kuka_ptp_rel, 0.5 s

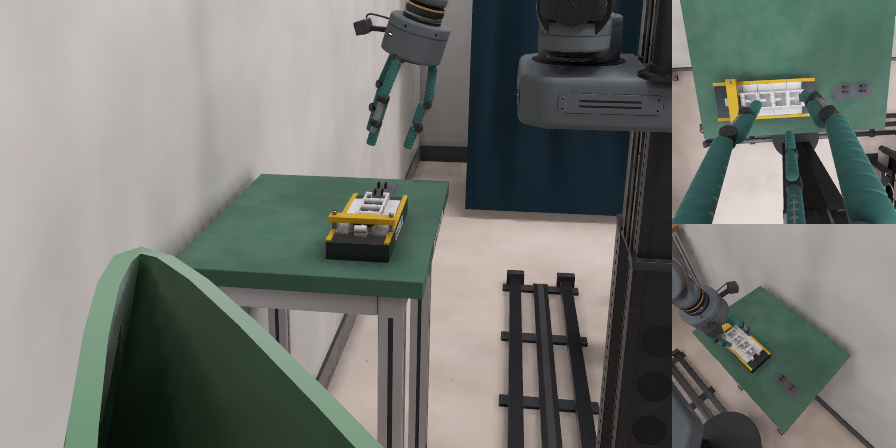R joints -83 92 13 148 15 2 115, 371 109 165, 30 -4 -95, 61 -76 22, 71. Torso joints 906. Camera 174 1561 490, 18 -93 -31, -98 -19 -1

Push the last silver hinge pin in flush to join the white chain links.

PTP_REL {A1 3.08, A2 -3.35, A3 -1.06, A4 1.39, A5 -2.51, A6 -0.68, A7 3.08}
GRIP(84.4)
